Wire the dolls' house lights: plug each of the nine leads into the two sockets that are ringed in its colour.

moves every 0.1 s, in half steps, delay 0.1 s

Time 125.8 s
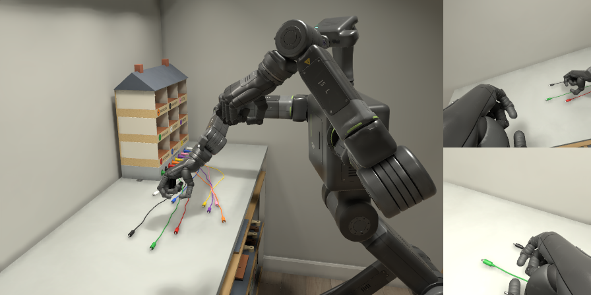C517 R465620510496585448400500508011t517529606i518565608m506544574r490540566l479539560e511566609 L512547451500596529600500499010t517471606i518435608m506457574r490460566l479461559e574557396

R503524515
R502550529
R504570541498500499500
R503570543e514542529
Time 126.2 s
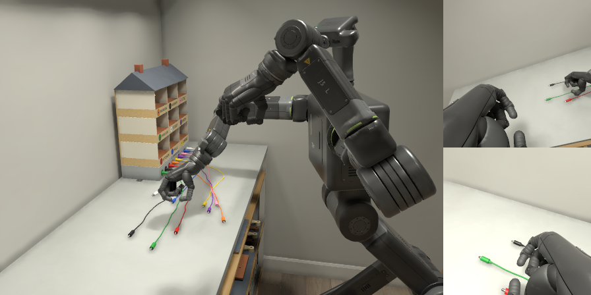C517 R466628514496585448400500508011t517529606i518565608m506544574r490540566l479539560e512572613 L512547451500596529600500499010t517471606i518435608m506457574r490460566l479461559e574557396

R504564537e513536526
R504550530e511528518
R503530518e507518511
Re502506504
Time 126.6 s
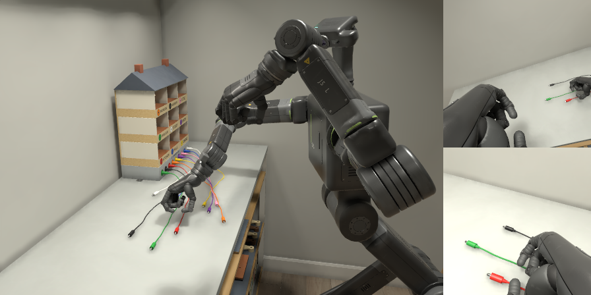C517 R466638520496585448400500508011t517529606i518565608m506544574r490540566l479539560e514577617 L512547451500596529600500499010t517471606i518435608m506457574r490460566l479461559e574557396

hold
hold
hold
hold
hold
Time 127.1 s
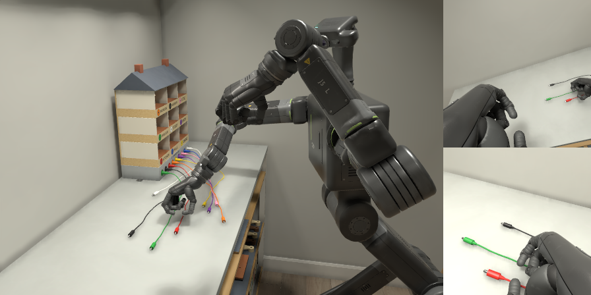C517 R466639520496585448400500508011t517529606i518565608m506544574r490540566l479539560e514578617 L512547451500596529600500499010t517471606i518435608m506457574r490460566l479461559e574557396

R501496503
hold
R501496503
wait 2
R501510478497502501500
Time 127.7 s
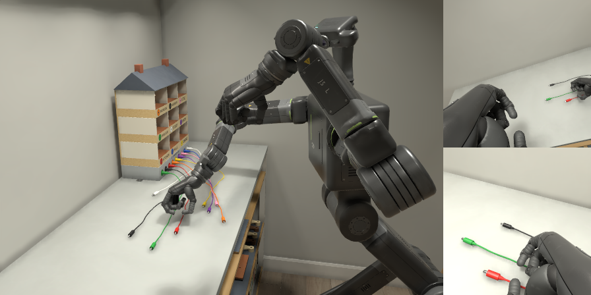C517 R466638520496585448400500508011t517529606i518565608m506544574r490540566l479539560e514577617 L512547451500596529600500499010t517471606i518435608m506457574r490460566l479461559e574557396

R498524455497504501500
R499534449498504499500
R499532462e491522456
R500530479500502500500
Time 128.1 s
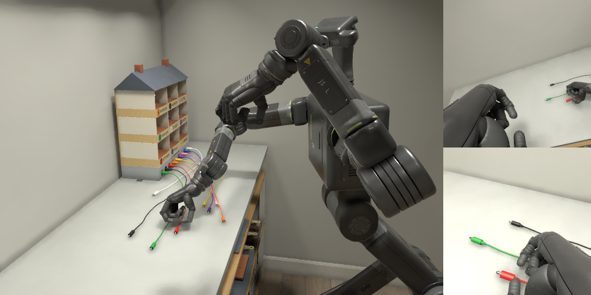C517 R465644512495585447400500510011t517529606i518565608m506544574r490540566l479539560e513583609 L512547451500596529600500499010t517471606i518435608m506457574r490460566l479461559e574557396

R501526494
R502516501
hold
hold
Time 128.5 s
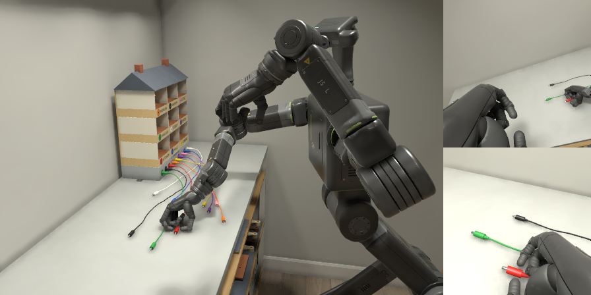C517 R465648511495585447401500510010t517529606i518565608m506544574r490540566l479539560e513585607 L512547451500596529600500499010t517471606i518435608m506457574r490460566l479461559e574557396

hold
Rt500505500i500495500 L502498501
hold
Ri500495500
Rt500502500i501495500
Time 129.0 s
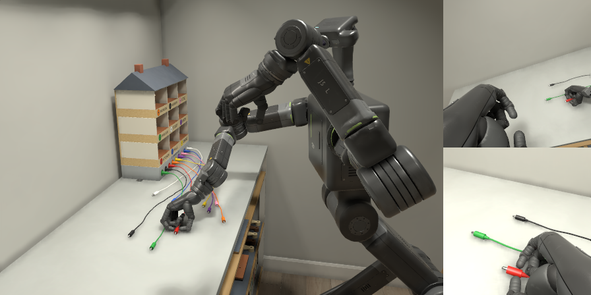C517 R465648511495585447401500510004t517533606i518560608m506543574r490540566l479539560e513585607 L512547451500596529600500499010t517471606i518435608m506457574r490460566l479461559e574557396

Ri501495500
Rt500502500i501495500
Rt501504498i501494497r500500499l500500499
Rt502516491i503484490m500500497r500500497l501500498
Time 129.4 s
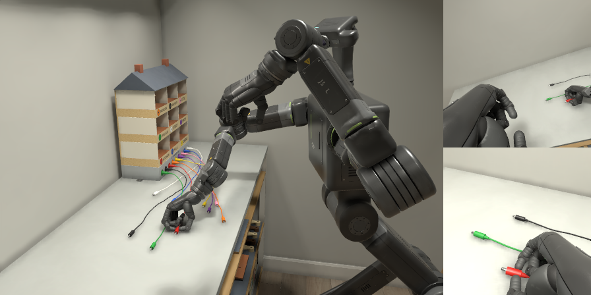C517 R465648511495585447401500510000t518534606i519556608m506543574r490540566l478539559e513585607 L512547451500596529600500499010t517471606i518435608m506457574r490460566l479461559e574557396

Rt503525483i505477481l501500497
Rt503522486i505479485m500500497r500500497
R502488501t502518489i504483488m500500497r500500497l501500497
R501470503t501513493i503486492m500500497r500500497
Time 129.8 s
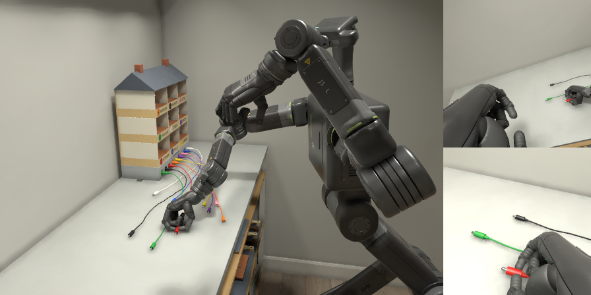C517 R466647510495585447401500510000t518536606i519556608m506544569r490540562l479539556e513585607 L512547451500596529600500499010t517471606i518435608m506457574r490460566l479461559e574557396

R501444503t501512493i503487492m500500497r500500497l500500498
R501422505m500500497r500500497l500500498e492448509
R500412528498510499500e498442524
R497416565499522497500m500500497r500501498l500501498e507446548
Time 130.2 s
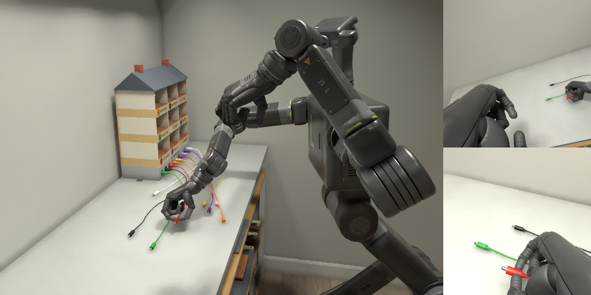C517 R465634512493584447401500513000t518535606i518556608m506544566r491540559l479539553e512577610 L512547451500596529600500499010t517471606i518435608m506457574r490460566l479461559e574557396

R495434601499534495500e520462569
R495452622499540495500t502515491i503485490m500501498r499501498e528470576
R493462632498546492500t502518489i504482488m500501498r499501499l500501499e534476577
R495470633498546492500t503520486i505480485e538480575
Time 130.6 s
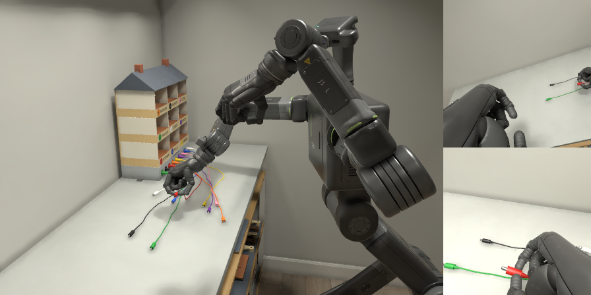C517 R463623538482584449409505542000t518536606i519556608m506545563r490541557l479541552e517570625 L512547451500596529600500498010t517471606i518435608m506457574r490460566l479461559e574557396

R492472634498546492500t503523484i505478483r500502499l500501499e541482570
R493478632497546494500t504525482i506476480l500501499e543486566
R493486637497548494500t504526481i506475479e546490564
R494496635497546494500t504523483i506477481e546496556
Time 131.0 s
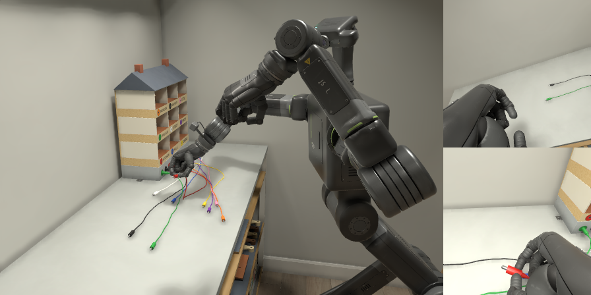C517 R461619564470584455427510568000t518536606i519556608m506545563r490543556l478542551e526567639 L512547451500596529600500499010t517471606i518435608m506457574r490460566l479461559e574557396

R492502634496546495500t503525481i506475479e548498553
R493508632496546495500t503522485i506478483m500501499r500501499e546502548
R493510632494548494500t502518488i504481486m500501498r500501498l500501499e545502542
R492512634494550494500t501514491i503485490e544504539
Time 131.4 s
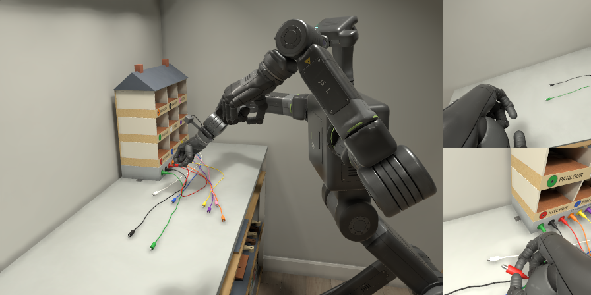C517 R459621588461584462449515585000t518536606i519556608m506545562r490543555l478542550e535567649 L512547451500596529600500499010t517471606i518435608m506457574r490460566l479461559e574557396

R494512623492552493500t501512493i503487492e532504525
R495514608490556494500m500500501r499500500e522506517
R496516583485558494500t502514492i503486491l500499501e505508503
R495518564482560494500t502512493i503487492r500500501e497506498
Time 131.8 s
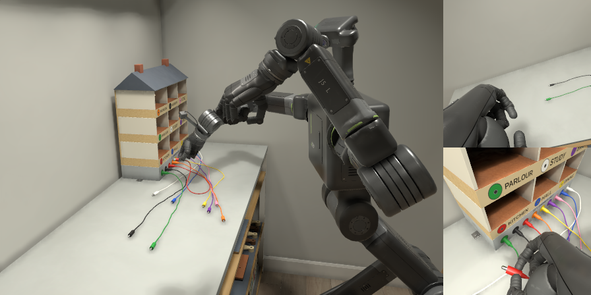C517 R458624610452583472485523596000t518535606i519556608m506546562r490543555l478543550e540569653 L512547451500596529600500499010t517471606i518435608m506457574r490460566l479461559e574557396

R488518549482556494500
R475522543484552495500
R461524535489538496500
R450526527492522498500
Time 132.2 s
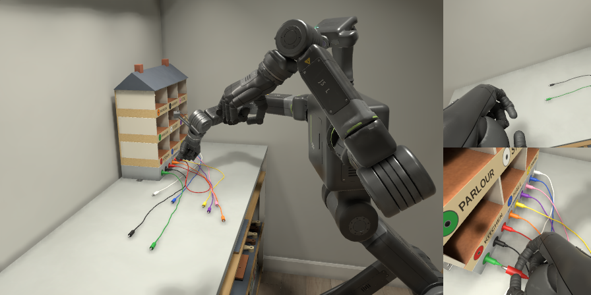C517 R452629620447582481521534591000t518535606i519556608m506546562r490543555l477542551e536571650 L512547451500596529600500499010t517471606i518435608m506457574r490460566l479461559e574557396

R455520513
R475508507t501514492i503486491l501500500
Rt501517490i504484489
Rt501513493i503487492
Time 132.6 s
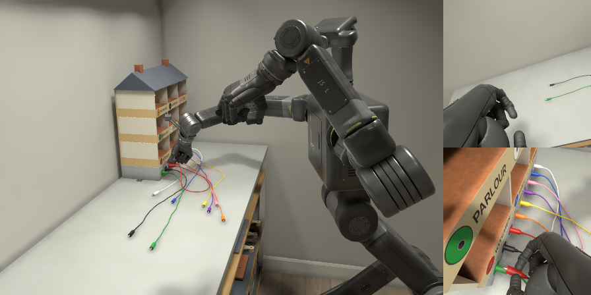C517 R447631621446582481523535591000t518535606i519556608m506546562r490543556l478542551e533572646 L512547451500596529600500499010t517471606i518435608m506457574r490460566l479461559e574557396

hold
hold
R491500499502496497500
R482500499501494494500
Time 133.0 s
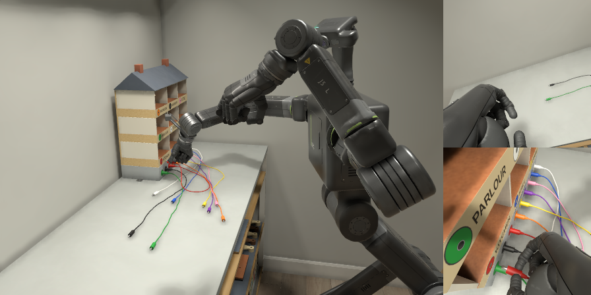C517 R447631621447583481522535591000t518535606i519556608m506546562r490543556l478542551e533572646 L512547451500596529600500499010t517471606i518435608m506457574r490460566l479461559e574557396

R479498500
R484498504
R486498504
R488498505
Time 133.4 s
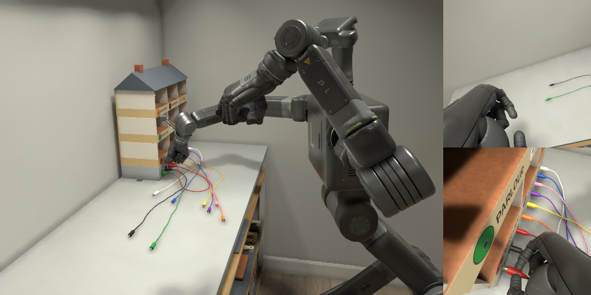C517 R443631621449584480521534592000t518535606i519556608m506546562r490543556l478542551e530572644 L512547451500596529600500499010t517471606i518435608m506457574r490460566l479461559e574557396

R494498503
Rt501514492i503486490
Rt502517490i504484488
Rt503519488i505481486
